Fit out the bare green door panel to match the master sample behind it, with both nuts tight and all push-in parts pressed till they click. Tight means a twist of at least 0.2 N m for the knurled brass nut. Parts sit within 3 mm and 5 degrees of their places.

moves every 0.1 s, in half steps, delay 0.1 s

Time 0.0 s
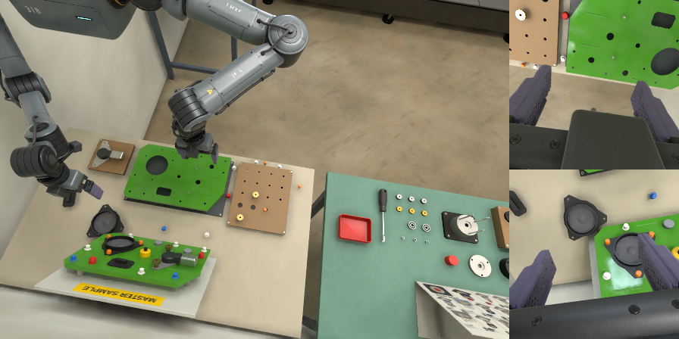C566 R386705318500600500599500484094e341677390 L471706350500600500401500516094e530621388

hold
R491506514
R474518535
R460530555e465534558
R453534566
R450536571
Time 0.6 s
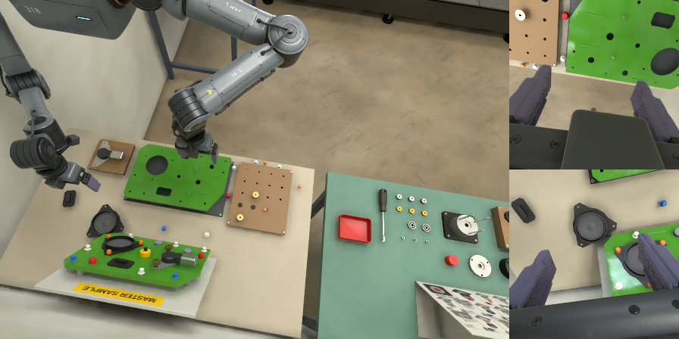C566 R379709327500600500599500484094e336682397 L471706349500600500401500516094e530621388

R450536571
R450536571
R450536573
R448536573
R448536571
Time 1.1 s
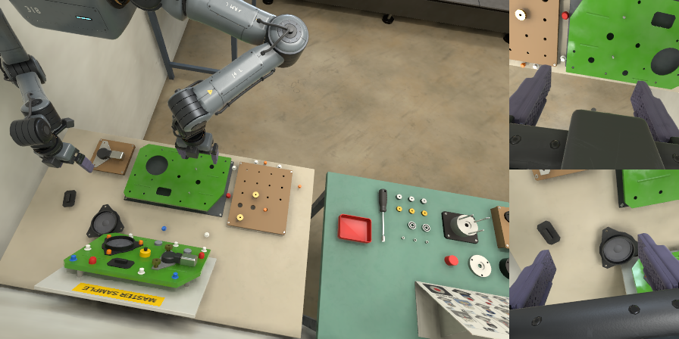C566 R365719347500600499599500484094e322689418 L471706350500600500401500516094e530621388

R450536571
R450538571
R451536569
R453534568
R462528555
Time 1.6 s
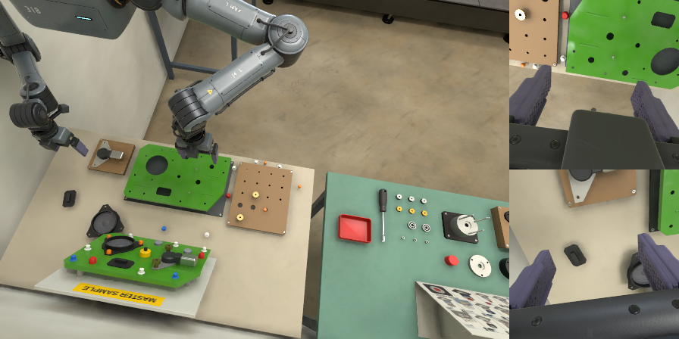C566 R350730368500600500599500484094e310687447 L471706350500600500401500516094e530621388

R473520539
R498500500500500500500
hold
hold
hold
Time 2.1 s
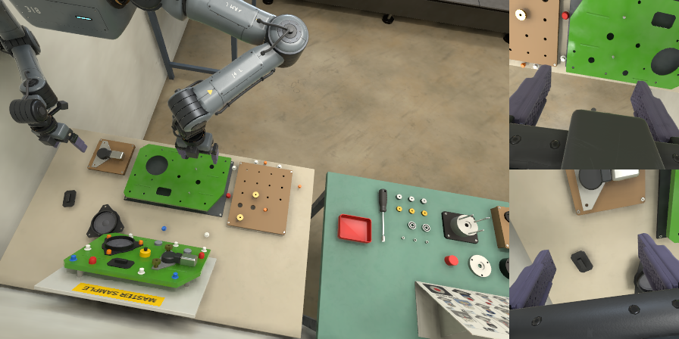C566 R349731370500600500599499484094e309687449 L471706350500600500401500516094e530621388

hold
hold
B503505500
B507513500
B512522500
B516529500
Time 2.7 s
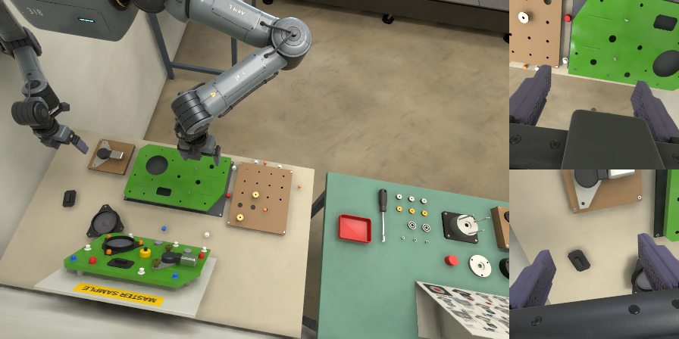C566 R353731366500600500599500484094e314687445 L475706346500600500401500516094e534621384

B519536499
B523543499
B526548500
B529552500
B530556499
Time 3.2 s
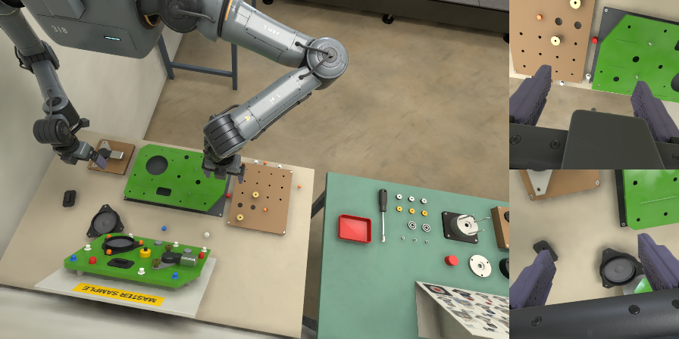C566 R373731351500600500599499484094e331687432 L495706331500600500401500517094e551621371

B531558499
B532559499
B532558500
B531557500
B530554499
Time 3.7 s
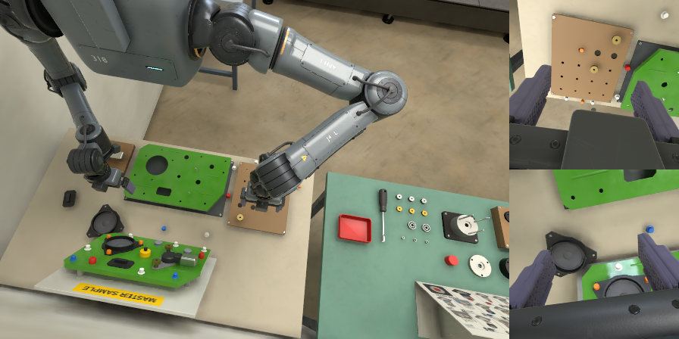C566 R402731328500600500599500483094e359687410 L524706308500600500401500517094e580621348

B528551499
B525546500
B521540500
B518533499
B514525499
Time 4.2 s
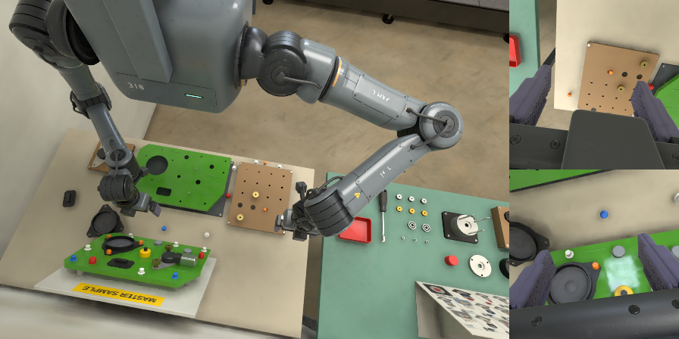C566 R425731310500600500599500483094e384687391 L547706289500600500401500517094e604621328

B510518500
B505510500
hold
hold
hold
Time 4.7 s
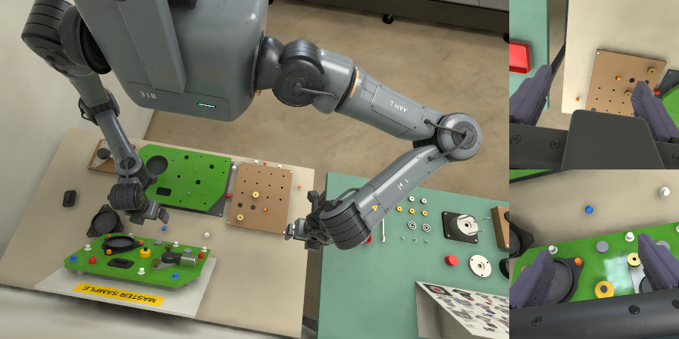C566 R431731306500600500599500483094e392687385 L552706285500600500401500517094e612621322

hold
hold
hold
R498530500500500500460
R498564502500500500460
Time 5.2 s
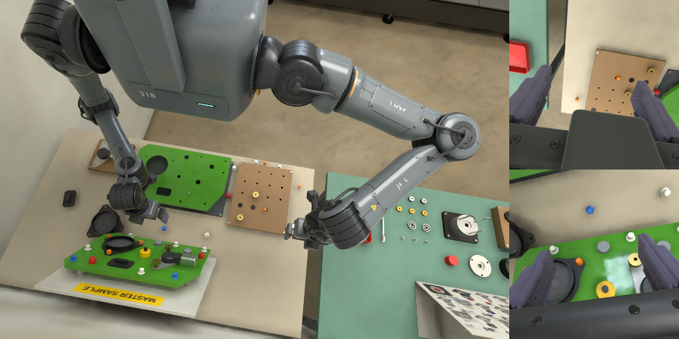C566 R430732306500600500599500483094e391687385 L552706285500600500401500517094e611621322

R497586503500500500460
R496594501
R496598501
R496600501500498502460
R494598501500500502463
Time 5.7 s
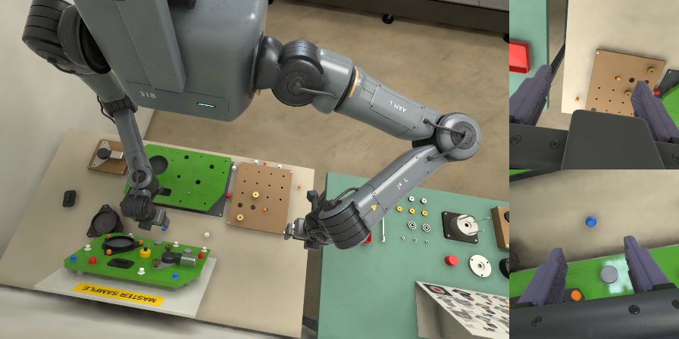C566 R429757306500600500599500483058e405688391 L552706285500600500401500517094e611621322

R494590501
R498570502
R498548500498498500500
R498524498
R500508500500500500500
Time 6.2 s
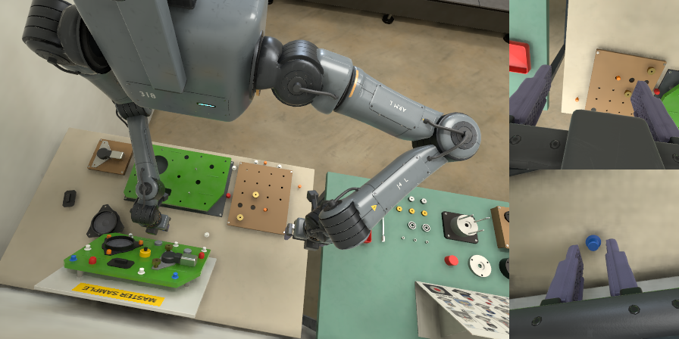C566 R428777306500600500599500484028e417688389 L552706285500600500401500517094e611621322

hold
hold
R500504500
R498510500
R500516500
R500520502
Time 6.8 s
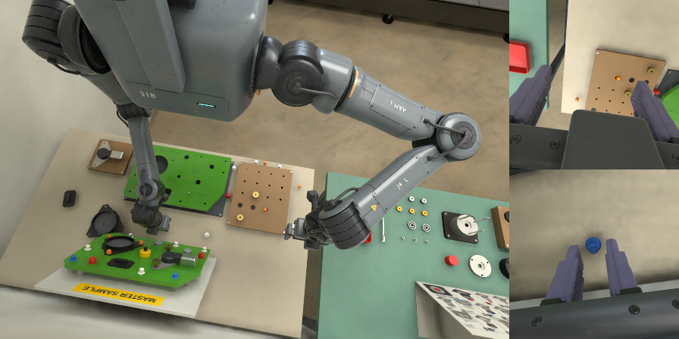C566 R428778306500600500599500484028e418688388 L552706285500600500401500517094e612621322

R500516500
R500510500
R500504500
R500502500
hold
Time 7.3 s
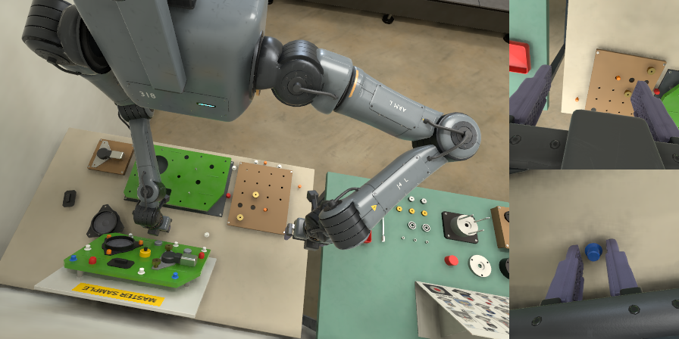C566 R428782306500600500599500484028e419688387 L552706285500600500401500517094e611621322

hold
R500500500500500500472
hold
hold
hold
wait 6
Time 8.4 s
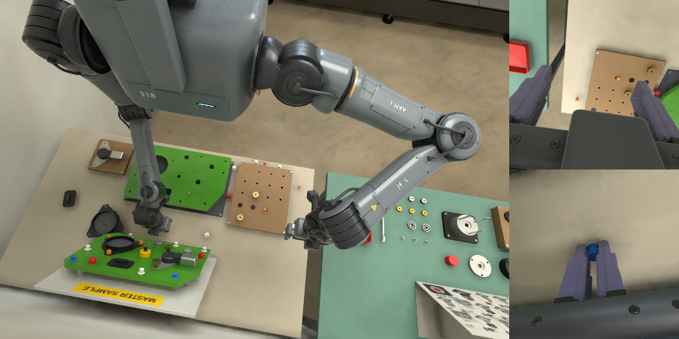C566 R428782306500600500599500484012e419688387 L552706285500600500401500517094e612621322

R500494500
R505468503
R516442510
R542436525
R567442539
